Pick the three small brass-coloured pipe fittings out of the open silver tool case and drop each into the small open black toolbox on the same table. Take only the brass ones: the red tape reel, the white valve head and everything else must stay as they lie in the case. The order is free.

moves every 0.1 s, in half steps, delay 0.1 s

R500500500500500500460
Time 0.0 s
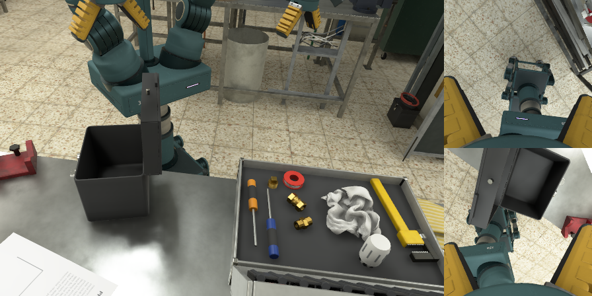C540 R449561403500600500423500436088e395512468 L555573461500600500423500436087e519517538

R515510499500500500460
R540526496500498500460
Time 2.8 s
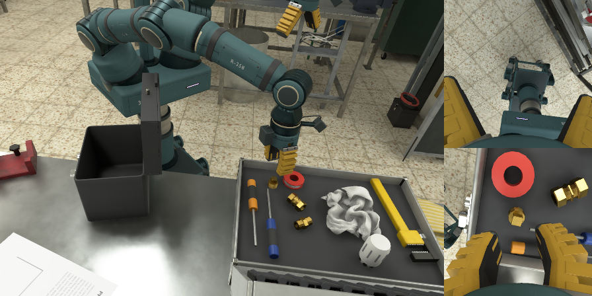C540 R542628391502600493533493406038e469566437 L555573461500600500423500436087e519517538

R500536500
R500554500
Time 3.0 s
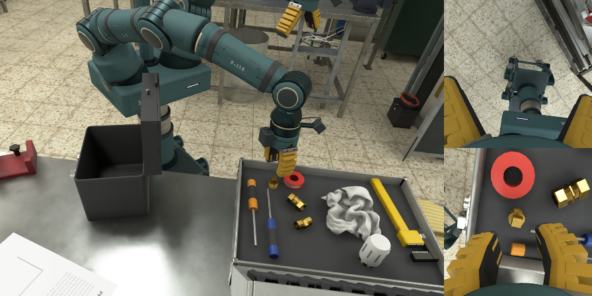C540 R542631391502600493533493406038e469566437 L555573461500600500423500436087e519517538

R502562498
R501554496
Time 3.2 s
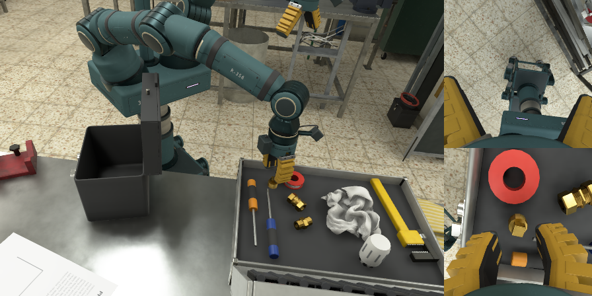C540 R542637391502600493533493406038e470569436 L555573461500600500423500436087e519517538

R500542498500500500462
R500524498
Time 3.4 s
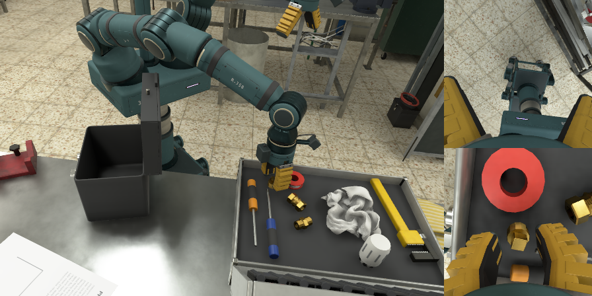C540 R542642391502600493533493406038e471572436 L555573461500600500423500436087e519517538

R502512500
hold
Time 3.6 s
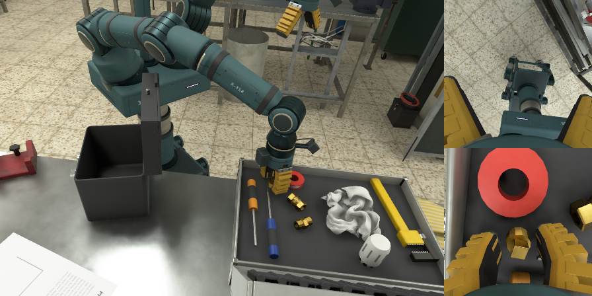C540 R542645391502600494533493406035e471574435 L555573461500600500423500436087e519517538

R500500500
hold
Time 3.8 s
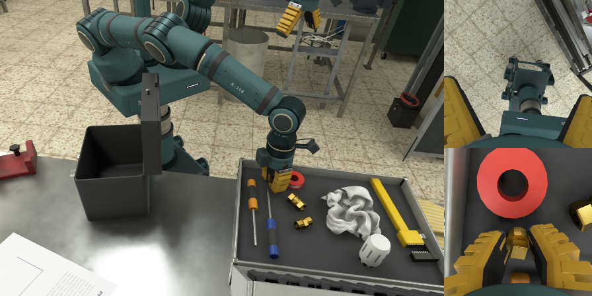C540 R542644391502600493533493406020e471574435 L555573461500600500423500436087e519517538

hold
hold
